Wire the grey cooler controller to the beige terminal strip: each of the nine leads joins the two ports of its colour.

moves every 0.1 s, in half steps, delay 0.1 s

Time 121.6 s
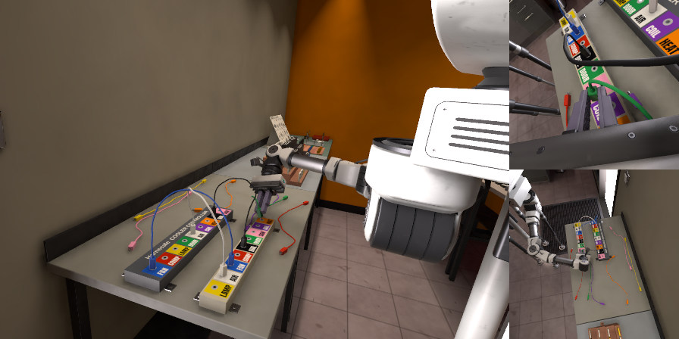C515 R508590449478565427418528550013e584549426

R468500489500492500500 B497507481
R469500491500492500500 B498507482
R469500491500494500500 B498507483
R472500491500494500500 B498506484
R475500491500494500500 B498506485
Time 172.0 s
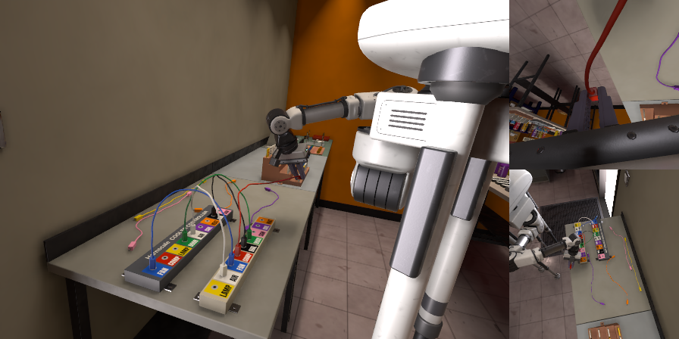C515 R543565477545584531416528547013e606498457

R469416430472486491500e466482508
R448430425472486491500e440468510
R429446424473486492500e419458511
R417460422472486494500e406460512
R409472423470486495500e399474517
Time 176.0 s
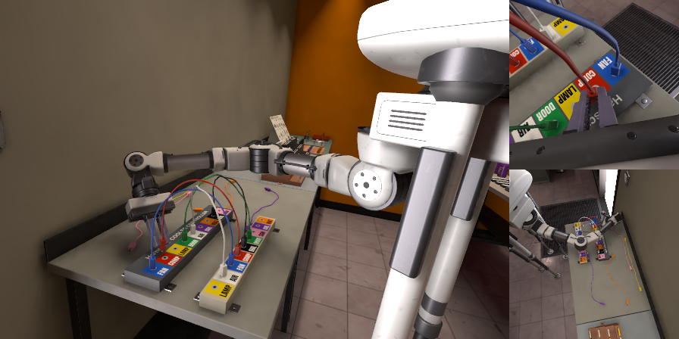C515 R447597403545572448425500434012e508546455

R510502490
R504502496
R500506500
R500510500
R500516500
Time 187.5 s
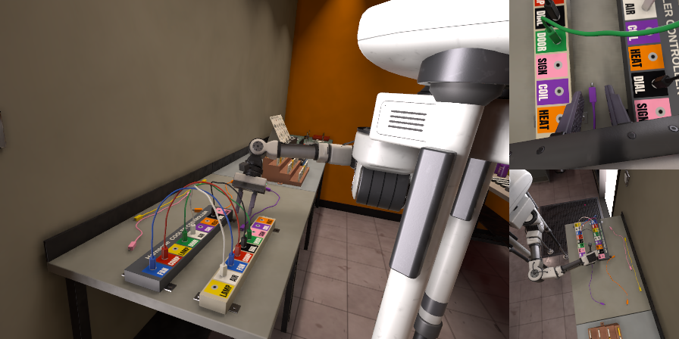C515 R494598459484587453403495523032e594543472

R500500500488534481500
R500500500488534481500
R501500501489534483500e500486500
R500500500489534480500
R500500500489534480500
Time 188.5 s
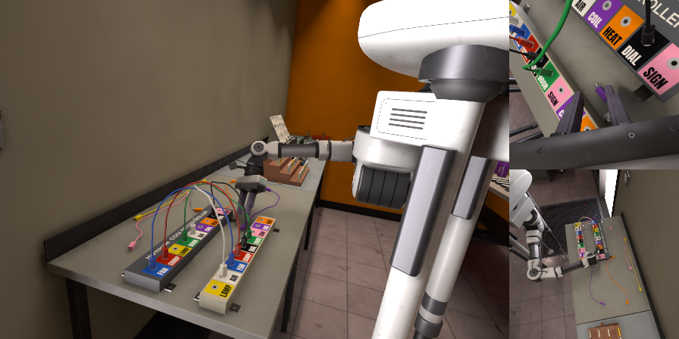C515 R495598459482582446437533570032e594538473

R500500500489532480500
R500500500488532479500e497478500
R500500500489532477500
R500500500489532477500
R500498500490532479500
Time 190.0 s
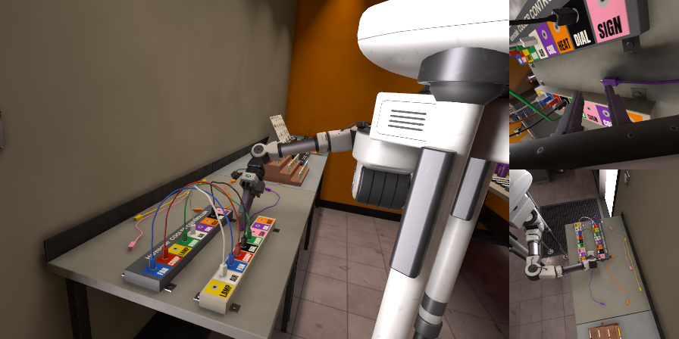C515 R495598460480577440534563569032e591526473

R500500500491532476500
R500500500491532476500
R501500501491530476500
R501500501491530476500e503504500
R500500500489530477500
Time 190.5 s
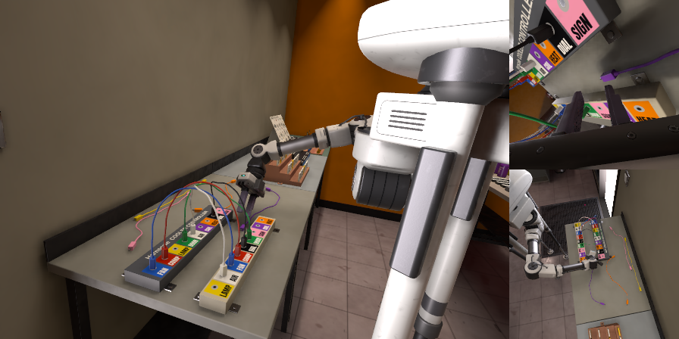C515 R495598460480577439564557551032e589521472

R500500500489530477500
R501500501491530476500e503504500
R501500501489532474500e504514501
R501502501489532474500
R500502503491530476500e500500500
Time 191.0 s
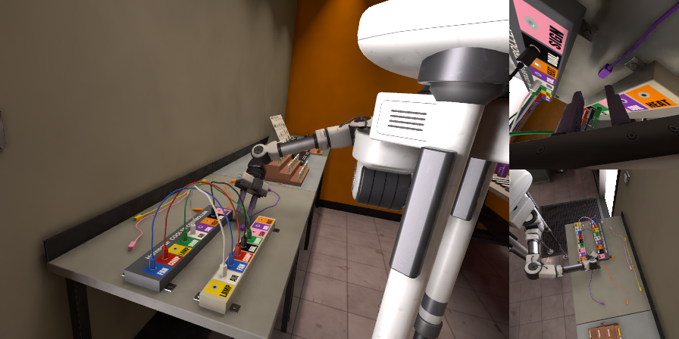C515 R495598460479575437587543523032e590523472

R500500500491530476500e503506500
R500500500491530476500
R501500501489530474500e497496500
R501502501491530473500e501510501
R500502503492530474500
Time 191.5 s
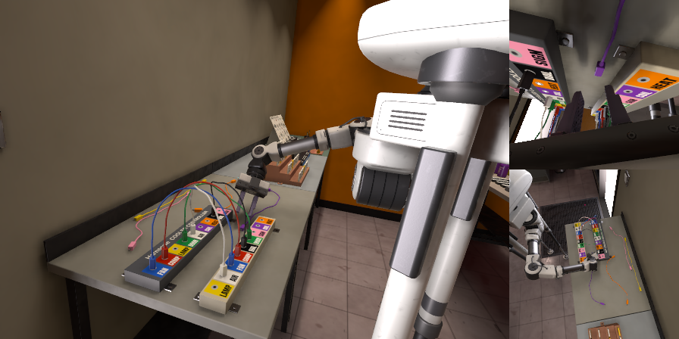C515 R495598460479575437597526498032e589523472

R500502503491530476500
R501502504491530476500e500502500
R503502503491528476500e501512501
R501502501493518484500
R500500500
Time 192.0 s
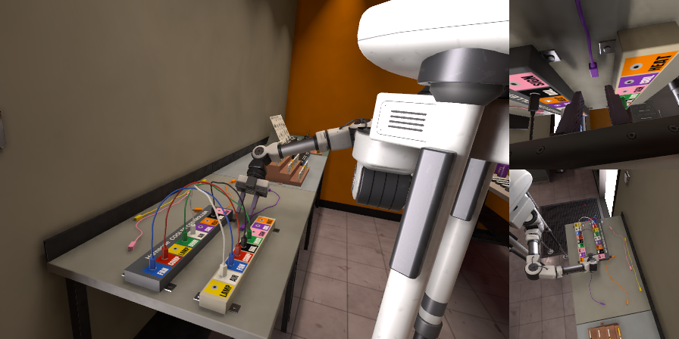C515 R496599461479574436596503471032e590524473

hold
hold
hold
R503516497499500501494
R503534494494500503500
R503542492490500504500
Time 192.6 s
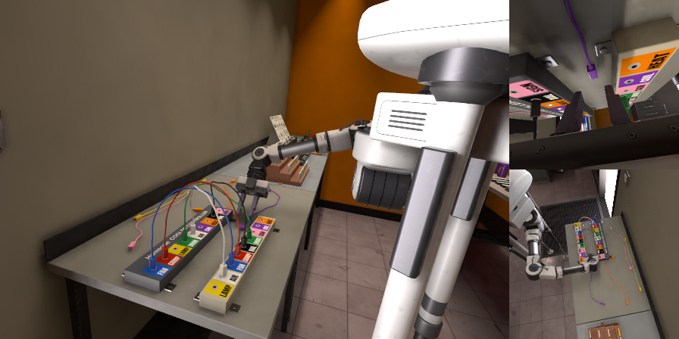C515 R496602461478573435595500468026e590527473

R499540490491500503500
R497532491
R496524493497500500500
R499516496
hold
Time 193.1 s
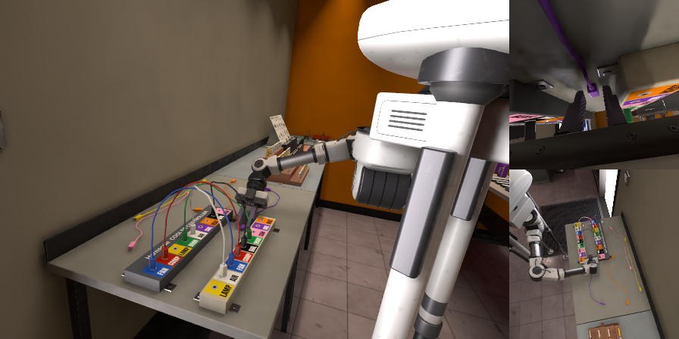C515 R496609459477569431595500468026e590534474

R500502500
hold
R500500500501500501474
hold
R500500500500500500500
hold
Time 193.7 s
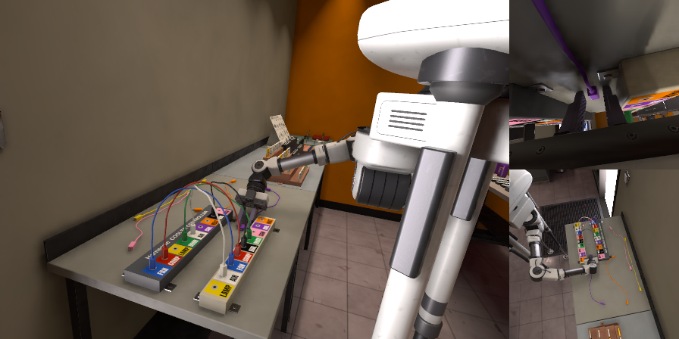C515 R496610459477569432595500468017e590535474

hold
hold
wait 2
R505484514500500500507e501482499
R511464528
R515444547
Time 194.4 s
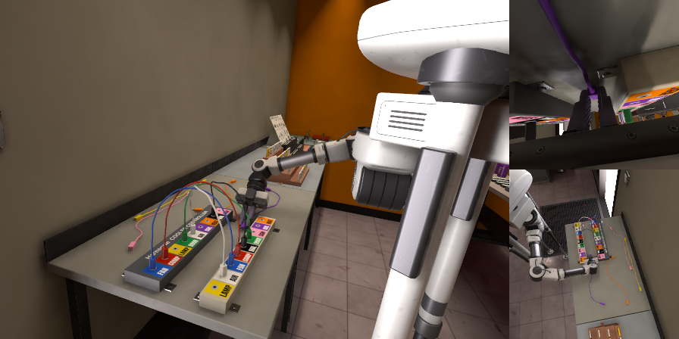C515 R497606461477569432595500468012e590532473

R520432556e517492495
R524420566e517494495
R528416567501498501500e510482496
R524426557505492511500e513476493
R519444543511486523500
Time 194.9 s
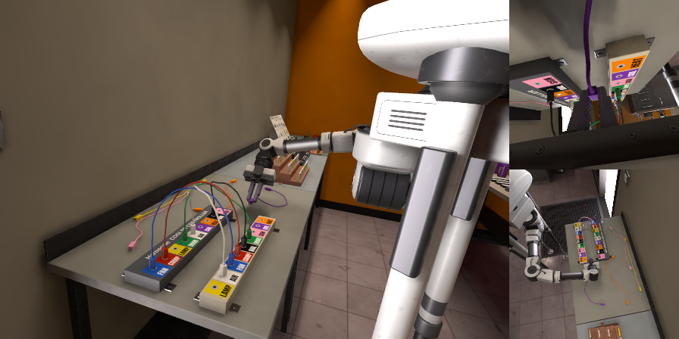C515 R502588476476570433595503470013e594528472

R516464529515482530500
R517472520519480531500
R518480507519480531500
R521484499521480530500
R524494491519480529500e546510481
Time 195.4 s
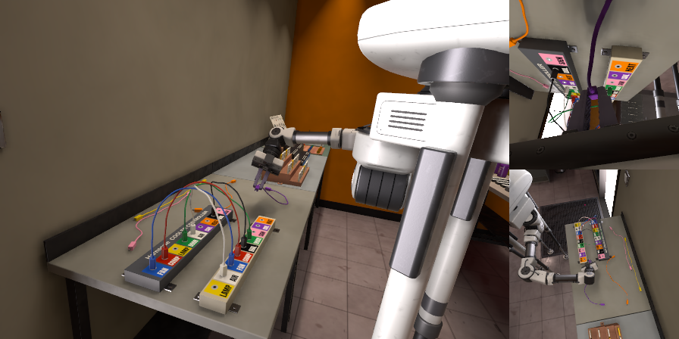C515 R506581481469572438595529487013e600529470

R523502483519478529500e548514478
R522508479519478529500e546520478
R522510479522478529500
R522508479524480527500
R522506479522480526500
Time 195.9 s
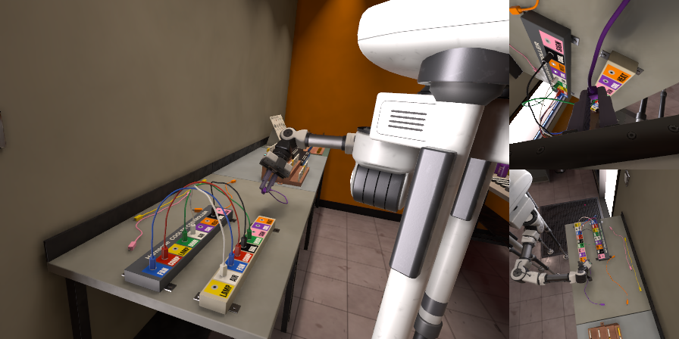C515 R512582476462574445584552512013e612533464

R522508479524478524500
R522510479524478524500e542524474
R520508478524478524500e543526467
R522508479524478524500e542528465
R522506479526478525500e542528463
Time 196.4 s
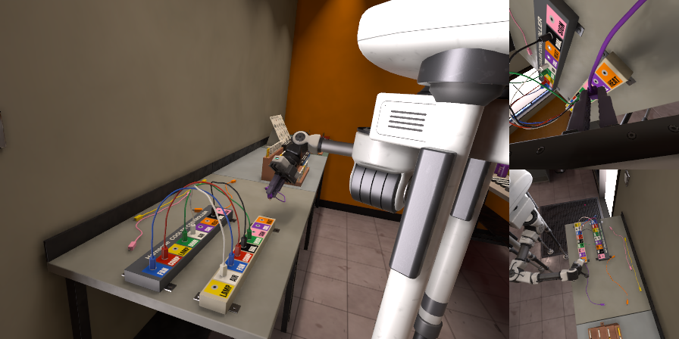C515 R517583471455575452567564538013e623540457

R522510479526478522500
R522508479526478522500
R522508479526478522500
R522506479528478520500
R522506479528478520500e535528455
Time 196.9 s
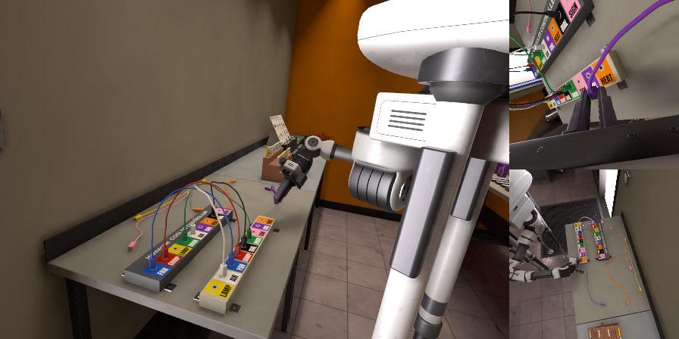C515 R523586466448576461544563564013e633548447

R522508479529478519500
R522508479529478519500
R522508479531478518500
R519508479529480516500
R513512476529480516500
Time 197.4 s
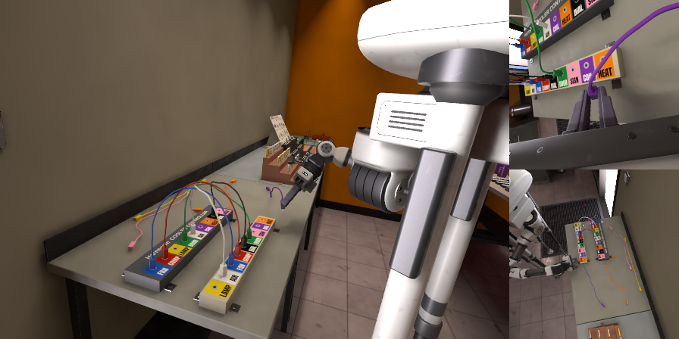C515 R528587460442575470519549585013e640556436

R503514477529478516500e516528459
R490514481531478515500e506530472
R480514485532478513500e500528483
R470514490532478513500e496528493
R469514494532480513500
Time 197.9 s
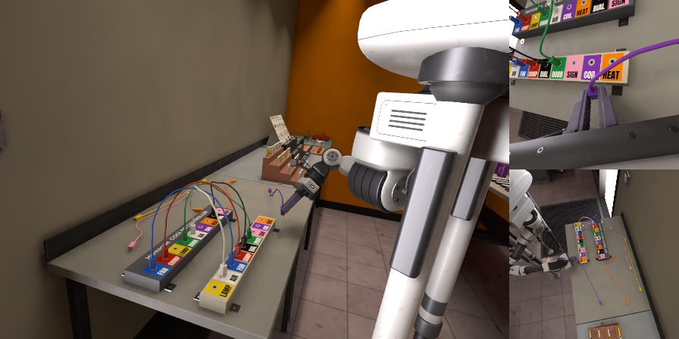C515 R526591456436574479497525597013e643565427

R463512494532480513500
R461514494531482512500
R458514494523486506500
R462514495511494503500
R476508495
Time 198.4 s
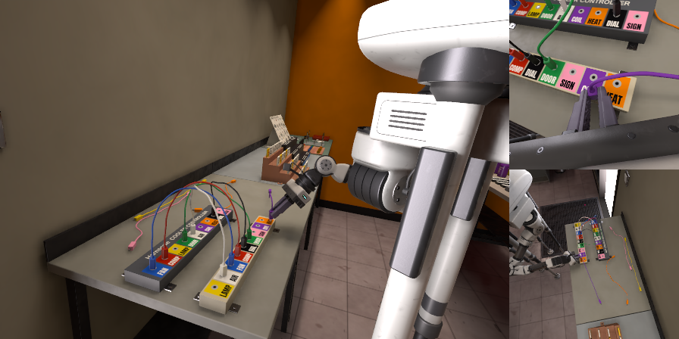C515 R517594454432572486481501598013e640571428

hold
R500500500
hold
hold
hold
R486508497500500500490
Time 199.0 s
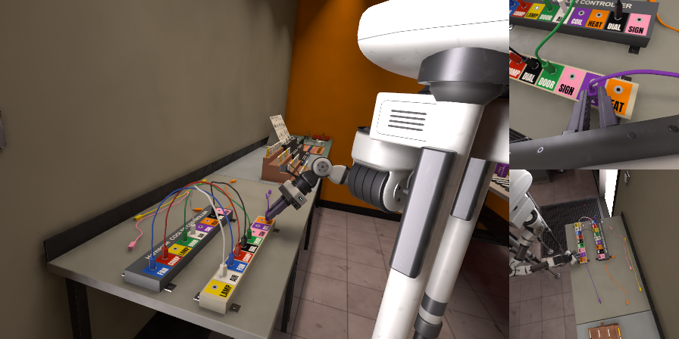C515 R515595454432572487481500598013e638572430

R472514494
R462512492
R466506494
R479502495
R493502498
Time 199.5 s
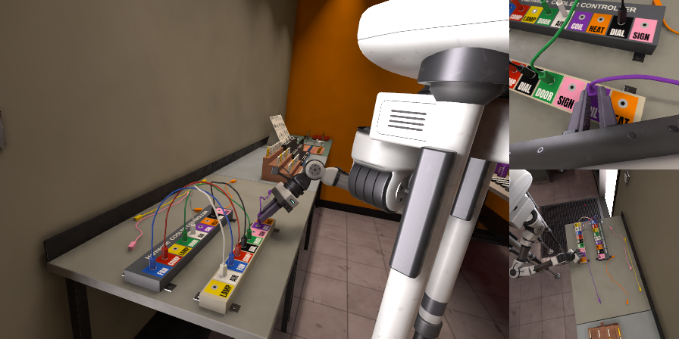C515 R508597452432572486481500598012e634573435

R499506501
R500510500
R500516500
R500520500
R500526500500500497500
